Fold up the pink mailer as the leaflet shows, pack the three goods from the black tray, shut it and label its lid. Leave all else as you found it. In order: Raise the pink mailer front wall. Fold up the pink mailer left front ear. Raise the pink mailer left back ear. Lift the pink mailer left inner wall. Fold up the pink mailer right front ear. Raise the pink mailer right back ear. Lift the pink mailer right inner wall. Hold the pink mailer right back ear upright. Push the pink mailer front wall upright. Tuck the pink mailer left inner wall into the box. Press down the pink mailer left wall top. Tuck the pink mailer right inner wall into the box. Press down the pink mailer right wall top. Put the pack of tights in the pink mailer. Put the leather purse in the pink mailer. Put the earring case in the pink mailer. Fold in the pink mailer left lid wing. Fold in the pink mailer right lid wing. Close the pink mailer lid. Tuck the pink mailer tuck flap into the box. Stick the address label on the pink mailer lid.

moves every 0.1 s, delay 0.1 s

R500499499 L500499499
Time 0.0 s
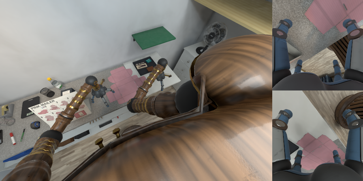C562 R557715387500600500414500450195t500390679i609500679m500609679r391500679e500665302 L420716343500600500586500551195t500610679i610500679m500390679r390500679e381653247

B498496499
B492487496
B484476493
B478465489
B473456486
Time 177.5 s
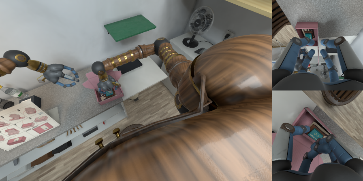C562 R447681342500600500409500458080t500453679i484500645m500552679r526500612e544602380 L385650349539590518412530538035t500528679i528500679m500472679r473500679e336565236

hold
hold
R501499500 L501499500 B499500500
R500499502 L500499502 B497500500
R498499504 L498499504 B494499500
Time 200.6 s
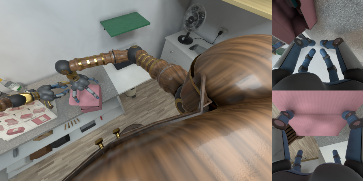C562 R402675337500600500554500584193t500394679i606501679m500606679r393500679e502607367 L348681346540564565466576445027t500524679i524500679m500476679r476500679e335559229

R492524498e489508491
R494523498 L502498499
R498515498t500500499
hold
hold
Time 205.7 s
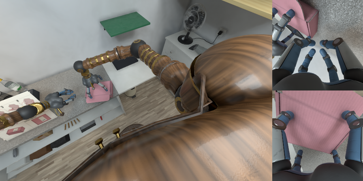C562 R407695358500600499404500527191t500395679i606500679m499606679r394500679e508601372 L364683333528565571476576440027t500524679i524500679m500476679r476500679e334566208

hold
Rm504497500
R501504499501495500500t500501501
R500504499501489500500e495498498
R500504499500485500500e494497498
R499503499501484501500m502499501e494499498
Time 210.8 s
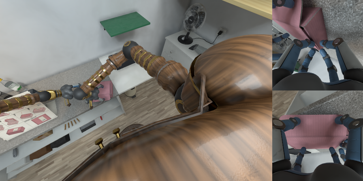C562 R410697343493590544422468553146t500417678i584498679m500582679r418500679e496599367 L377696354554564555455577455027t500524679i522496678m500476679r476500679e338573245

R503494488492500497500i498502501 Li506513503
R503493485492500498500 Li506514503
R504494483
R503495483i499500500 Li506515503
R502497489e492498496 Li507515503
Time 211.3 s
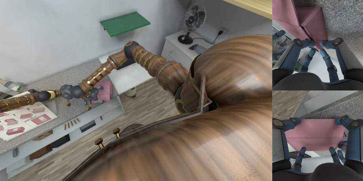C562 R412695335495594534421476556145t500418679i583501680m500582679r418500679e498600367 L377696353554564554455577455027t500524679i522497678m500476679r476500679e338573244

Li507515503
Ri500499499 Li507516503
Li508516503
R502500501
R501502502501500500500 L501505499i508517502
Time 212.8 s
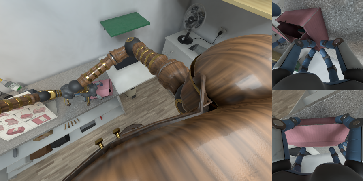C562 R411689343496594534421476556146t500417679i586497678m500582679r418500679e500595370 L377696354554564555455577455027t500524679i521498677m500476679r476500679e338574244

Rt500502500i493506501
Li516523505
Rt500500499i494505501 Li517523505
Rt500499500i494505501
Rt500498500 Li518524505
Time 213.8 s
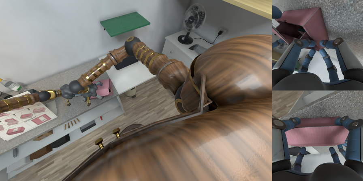C562 R410689342494593537419473553146t500417679i580503679m500582679r418500679e500595370 L377696354554564555455577455027t500524679i522499678m500476679r476500679e338574244

R503493490495497498500i502498500 Li520525505
R502493498487499497500i504496500e511498506 Li521526505
R501495502486500498500
R500495503488501498500i503498500 Li521526505
R500496503488500497500
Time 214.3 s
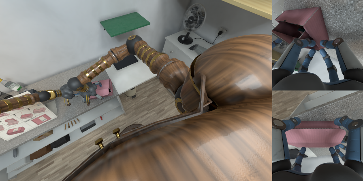C562 R411686339495597523416483552146t500417679i582501679m500582679r418500679e503594372 L377696354554564555455577455027t500524679i523499678m500476679r476500679e338574244

R500497503491500498500
Li521526506
R501499499499500500500
R501499499 Li522526506
Li522527505
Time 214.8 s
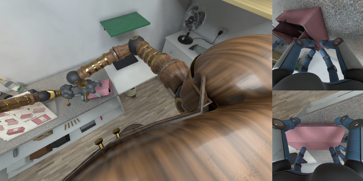C562 R411685339497599515416490553146t500417679i582500679m500582679r418500679e505595373 L377696354554564555455577455027t500524679i523499679m500476679r476500679e338574244

R502499501497500499500
R501496503490500498500
R500496504489500499500 L503506497
R501498504e502501501 Li523527505
R501501502502500501500e497497500
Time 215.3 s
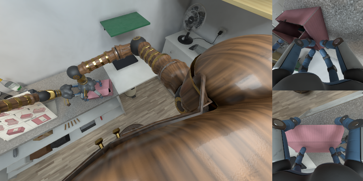C562 R411684340499600503416497554146t500417679i583500679m500582679r418500679e508596373 L377695354554564555455577455027t500524679i523500679m500476679r476500679e338573244

R501504501508500502500e493497498
R500506501511500502500e491496497
R500507503513500503500
R500507506512500503500t500502500 L503507497i524527505
R500507510510500502500i498502500
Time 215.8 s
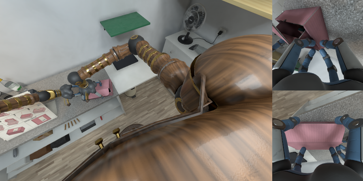C562 R410687341495598520416485552148t500415679i584499679m500582679r418500679e505594373 L377695354554564555455577455027t500524679i523500679m500476679r476500679e338574244

R499506513508500502500
R498504514t500503500i497502500
R498502512t500504500
R500501508
hold
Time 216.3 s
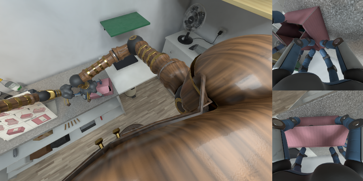C562 R409689347494596528416479551147t500416679i584499679m500582679r417501679e503594372 L377695354554564555456577455027t500524679i525500680m500476679r476500679e338573244

Rt500504500i497502500 Li521527503
Li520527503
R503500499502499501500
R506498493506498502500e497495500 Li519527503
R509497488508497503500r501499500
R511495485509496503500t500499500i500499500 L503507497500500502500i518527503
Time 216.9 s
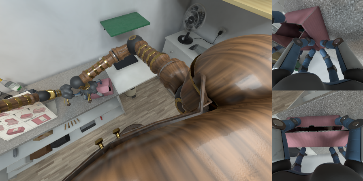C562 R410689346492594533416476549143t500420679i582501678m500582679r417500679e503593372 L377695354554564555456577454027t500524679i526500679m500476679r476500679e338573244

R511496483508497502500t500498500i501499500 Li517527503
R508498481505498501500t500498500
R505501484500499499500t500498500 Li517527503
R503503493494500498500e503502501 Li516527503
R501505500491501497500e507502503
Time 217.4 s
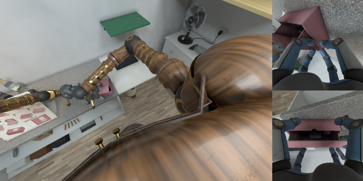C562 R414687338488590542415469542145t500418679i582500679m500583679r417500679e500593371 L377695354554563555456577454027t500524679i526500679m500476679r476500679e338574244

R501505502490500497500e509505503 Li515527503
R501507502488500497500e511505504 L502507497
R500508504486500497500e512509503
R500507504489500497500e510509502 Li515527503
R501504501494500499500e504506500
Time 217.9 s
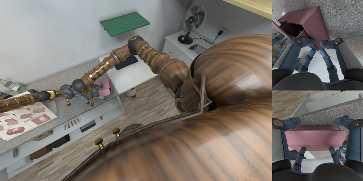C562 R414691338494597523413483547146t500417679i582500679m500583679r417500679e505595373 L377695354554563555456577454027t500524679i525500679m500476679r476500679e338574244

Rm500499500r500501500 Li514527503
hold
hold
R500498503495500499500
R499495507492500498500 Li513527503
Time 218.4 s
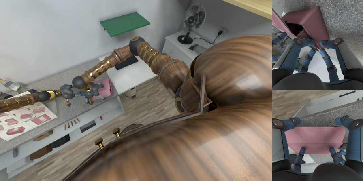C562 R414692338495598518413487548147t500417679i582500679m500583679r417500679e506596373 L377695354554563555456577455027t500524679i525500679m500476679r476500679e338574244

R499493509498500500500
R499493508507500502500
R499495509509500502500
R498496509507500502500
R497497513505500502500e498493501 Li513527502
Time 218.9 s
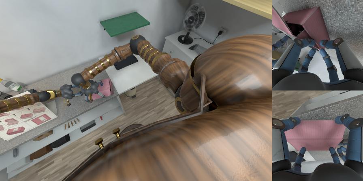C562 R413689343494598521413485547147t500416679i585498678m500583679r417500679e507594374 L377695354554563555456577455027t500524679i524500680m500476679r476500679e338574244

R497499515503500501500t500502501i497503501
R497500516i496504501
R497500516t500504501i495506501
R498500511500501500500
Rt500505500i494507501
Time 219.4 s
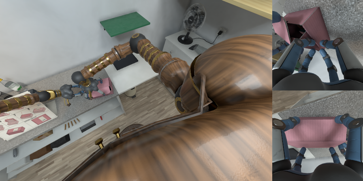C562 R411688349494597523413483547148t500415679i585497679m500583679r417500679e507593374 L377695354554563555456577454027t500524679i524500680m500476679r476500679e338574244

hold
Ri494507500
Ri493507500 Li513527501
Ri493507500
hold
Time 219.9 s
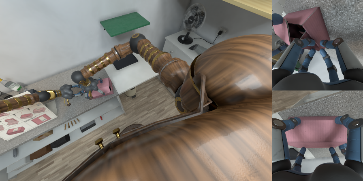C562 R411688350494597523413484546145t500418679i584499679m500583679r417500679e507593374 L377695354554563555456577454027t500524679i524500679m500476679r476500679e338574244

Ri493507500
Li512526502
R499499505500501501500
R497500512497500500500t500501500i493506500 Lm501500501
R496501517494500499500 Li511526502
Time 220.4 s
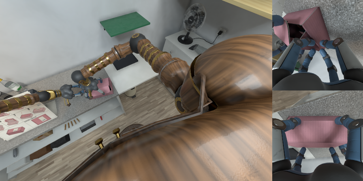C562 R410688351495598521412485546145t500419679i583501679m500583679r417500679e507593375 L377695354554563555456577454027t500524679i525500679m499477678r476500679e338574244

R496502519493500499500i493506500
R496503519492501499500t500500499i493505500e502503500
R496503518492501499500i494504500e499504499 Lm502498501
R497503515493501499500t500499500i494503500e500504499
R499502508i494502500e499503499 Li510527502
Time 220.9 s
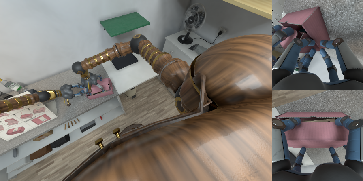C562 R408690359498600508412494547145t500418678i582502679m500583679r417500679e508594374 L377695354554563555456577454026t500524679i525500679m499477679r476500679e338574244

Ri495502500
R501500501i495501500
Lm502497500
R502501500 Li510527501
R504502496i496501500
R505504494500500500500r500499500 Lm502497501
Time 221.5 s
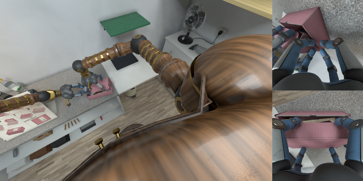C562 R408690359498600506412495547147t500418679i582502679m499584679r416502679e509594374 L377695354554563555456577454026t500524679i524500679m501477678r476500679e338574244

R504505495499500499500m501499500 Li509527501
R504505495497500499500i496500500
R504505493495500498500i496500501m503497501r503496501 Lm500496502
R505506491494500498500i497500501m504496501r503495501
R505506489493501498500m504494501r504494501 Lm500495503
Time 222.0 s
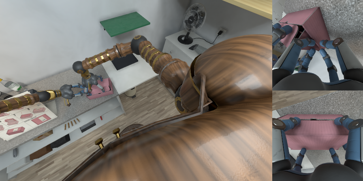C562 R409691357499600504412497547150t500417679i581500679m497586678r415503678e509595374 L377695354554563555456578455027t500524679i524500679m501477678r476500679e338574244

R505505490492501498500m505493501r505493501
R503505492491500497500i502500500 Lm499501500
R502505496491500497500i503499499m502495500r505496500 L501503499m499503499
R502505498492500498500i503499499 L499496498
R502504499493500498500r503500500 L499493497
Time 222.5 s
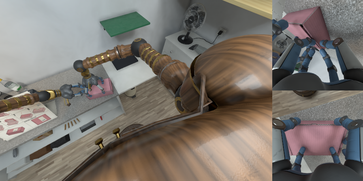C562 R410693353503600491412507547145t500417679i581500679m502582679r418497679e509600373 L377694353554564555456577454028t500524679i525507680m500475680r476500679e338572243

R502503499 L499496497i508522499m500501499
Ri501500500m500498501r502502501 Li501496500
Rm499499501r502503501 Li493479500
Rr502503501 Li492476500
R502504498t500505500i494500500m499493500r506503500 L497498499t500505500i499484499m500495500r495500500
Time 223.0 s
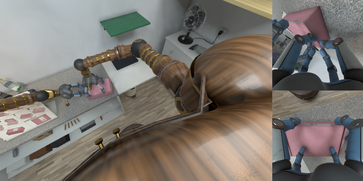C562 R410693353503599489412508547144t500417679i582500679m502581679r418497679e510600373 L377693353553564555455577454027t500524679i528512680m500476679r476500679e338570243

Rt500511500i489500500m499488500r511503500 L487497496t500511500i508492499m500489500r489500500
R502501498t500511500i488500500r512503500 L481492499499504504500t500511500m500489500
R502494498t500508500i488500500m499487500r513502500e497497500 L482483511498512513500i507499500e509472529
R502485499t500504500i488500500m499488500r512501500e497491501 L485477522498519521500t500502500e516467541
R502475500t500507500i488500500m499488500r512500500 L483479525497521523500e518472542
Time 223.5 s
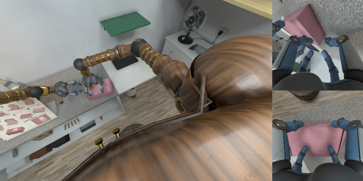C562 R411691353504599488412509547119t500430679i568500679m501568679r431500679e510599373 L369688355551572548440569460050t500535679i534500679m500465679r466500679e340564247

R506476504500494500500t500511500i488500500m499488500r512500500 L479484523497520523500e518481538
R515485512502483501500t500512500i488500500m500488500r512500500 L474489521497520523500e517491533
R520493519503474501500t500512500i488500500m500488500r512500500 L471492520497521524500e516498530
R523496522503471501500t500512500i488500500m500488500r512500500 L471494519497521524500e514505527
R523496523503471501500t500512500i488500500m500488500r512500500 L469495519498520523500e512510524
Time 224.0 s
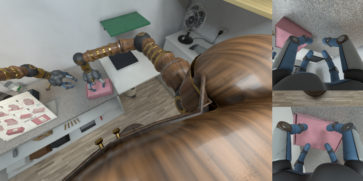C562 R417683359506599492402507520085t500445679i550500679m500550679r449500679e514592376 L354682366530592527406534489051t500535679i535500679m500465679r465500679e347553264

R524495523504471501500t500512500i488500500m500488500r512500500 L466497517498520523500e511514522
R524495522504471501500t500512500i488500500m500488500r512500500 L461498513497519523500e508520517
R523495521504471501500t500512500i488500500m500488500r512500500 L454500508498518522500e503526510
R523496522504471501500t500512500i489500500m500489500r512500500 L448502500499515518500e497532500
R523496522503472501500t500510500i494500500m500494500r505500500 L447504490499510512500e495529494
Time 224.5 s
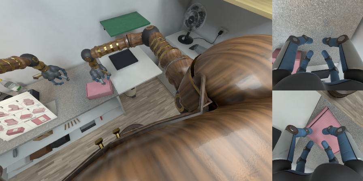C562 R429681372505600502407505465048t500465679i533500679m500533679r466500679e525586380 L330682373499598517403495524051t500535679i535500679m500465679r465500679e351560270

R523495522503472501500t500505500i496500500m500496500r505500500 L447507481500505507500
R523495521504471501500t500502499i496500498m500496498r504500498 L449508477
R524496522504471501500t500505497i489500496m500489496r511500496 L450509475500500502500
R524496523504471502500t500501500i499500500m500499500r501500500e528489504 L451507476
R520497519503477501500m500502501 L461505480
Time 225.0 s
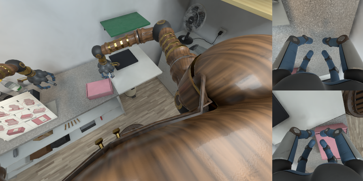C562 R441679385499599510439507421028t500475677i522500677m500522677r477500677e541581384 L300686363492598517406487531051t500535679i535500679m500465679r465500679e347572264

R511498509501489500500i505500502m500505502 L482502489
R503498501500497500500
hold
hold
hold
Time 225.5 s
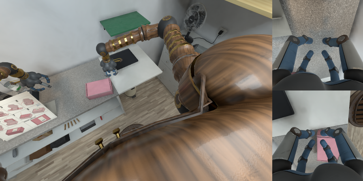C562 R445678389497599511453508412034t500473679i527500679m500526679r473500679e547576384 L292687359491598517406486531051t500535679i535500679m500465679r465500679e346575262

hold
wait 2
B500502500
B500510500
L502498499 B500521500
B500533500
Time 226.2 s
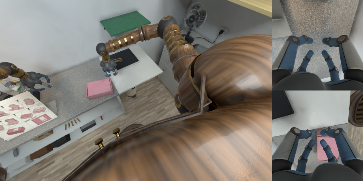C562 R444678388496599511452508412034t500473679i527500679m500526679r473500679e545576383 L292686359490598517406486531051t500535679i535500679m500465679r465500679e344575261

B500542500
B500549500
B500553501
B500555501
B500553500
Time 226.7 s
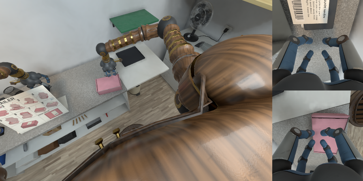C562 R445678389497599511452508412034t500473679i527500679m500527679r473500679e548576384 L293687359491598517406486531051t500535679i535500679m500465679r465500679e346575262

B500548500
L503498500500500500500 B500541500
B500532500
B500522500
B500511501
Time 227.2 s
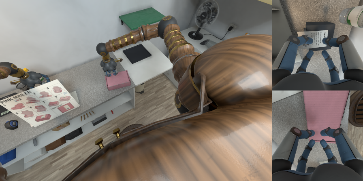C562 R446678389497599512452509413034t500473679i527500679m500527679r473500679e550576386 L293687360492598517406487531051t500535679i535500679m500465679r465500679e349575264

hold
L504497500
hold
hold
hold
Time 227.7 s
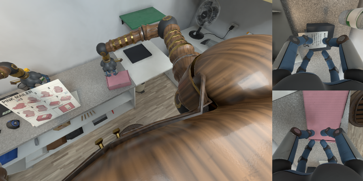C562 R444678389496599511452508413034t500473679i527500679m500527679r473500679e547576384 L292686359491598517406486531051t500535679i535500679m500465679r465500679e345575262

hold
hold
hold
hold
L503498499t500509499m500501500r495500499
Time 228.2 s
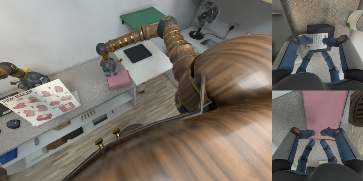C562 R445678389497599511452508412034t500473679i527500679m500527679r473500679e547576384 L293687359491598517406486531051t500535679i535500679m500465679r465500679e346575262

Lt500517504r488500503
Lt500518504r488500503
Lt500518503r488500503
Lt500519501r488500502
Lt500519501r488500502
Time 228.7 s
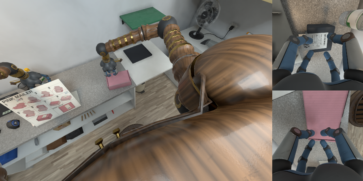C562 R445678389497599511452508412034t500473679i527500679m500527679r473500679e547576384 L293687359491598517406486531073t500558683i535500679m500466679r451500682e346575262

Lt500519500r488500502
Lt500519498r488500501
Lt500519498r487500501
Lt500519496r487500500
Lt500519496r487500500
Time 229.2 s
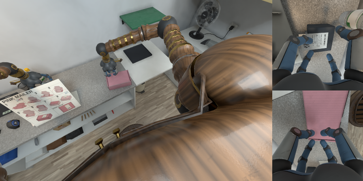C562 R444678389497599511452508412034t500473679i527500679m500527679r473500679e547576384 L293687359491598517406486531104t500590682i535500679m500466679r432500684e346575262

Lt500518495r487500499
Lt500513496r487500499
Lt500510497r487500498
L501498499t500507498r487500498
L501498498t500505499r487500498
